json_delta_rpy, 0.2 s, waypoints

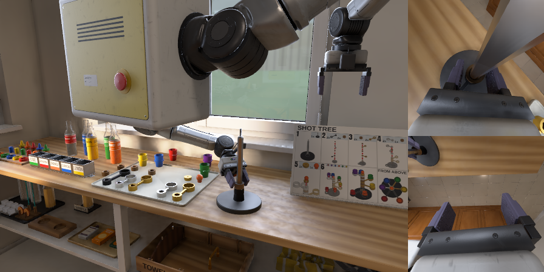R 398 -365 1238, 0 0 -100, 34 -94 0, 94. L 413 -50 888, -46 -68 -57, -83 56 0, 47. Base. Camera -432 -508 1294, 78 58 -23, 59 -81 0

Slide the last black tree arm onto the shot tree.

{"right": {"position": {"x": 0.2, "y": 0.3, "z": 0.0}}, "left": {"position": {"x": 9.0, "y": 24.7, "z": 12.1}, "rotation": {"roll": 0.6, "pitch": -0.4, "yaw": -0.5}, "grip": 0.29}, "base": {"forward": 0.0, "left": -0.1, "turn_left": 0.0}}
